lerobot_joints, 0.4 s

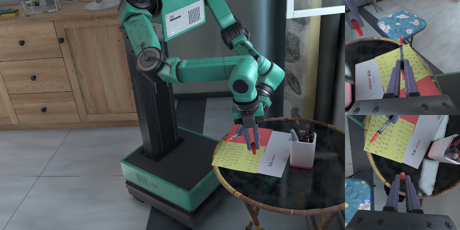R joints 47 32 -40 70 57 -91 78, 553 -260 127, 3 16 -99, 85 52 11, 12. L joints 30 2 -46 71 68 -63 118, 445 -148 77, -8 -79 -61, -100 7 3, 8. Torso joints 583. Camera 1003 -1050 763, -60 63 -49, 76 64 -12
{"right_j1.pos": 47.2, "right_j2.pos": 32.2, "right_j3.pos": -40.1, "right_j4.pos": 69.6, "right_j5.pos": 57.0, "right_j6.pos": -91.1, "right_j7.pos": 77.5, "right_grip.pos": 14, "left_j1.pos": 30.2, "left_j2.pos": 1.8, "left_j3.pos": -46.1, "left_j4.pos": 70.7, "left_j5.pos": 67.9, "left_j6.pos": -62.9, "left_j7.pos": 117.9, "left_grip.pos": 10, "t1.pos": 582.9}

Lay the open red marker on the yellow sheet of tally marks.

{"right_j1.pos": 50.2, "right_j2.pos": 23.5, "right_j3.pos": -48.9, "right_j4.pos": 53.3, "right_j5.pos": 48.8, "right_j6.pos": -84.5, "right_j7.pos": 76.6, "right_grip.pos": 0, "left_j1.pos": 32.5, "left_j2.pos": -2.8, "left_j3.pos": -53.6, "left_j4.pos": 67.0, "left_j5.pos": 53.1, "left_j6.pos": -60.6, "left_j7.pos": 131.2, "left_grip.pos": 0, "t1.pos": 582.8}
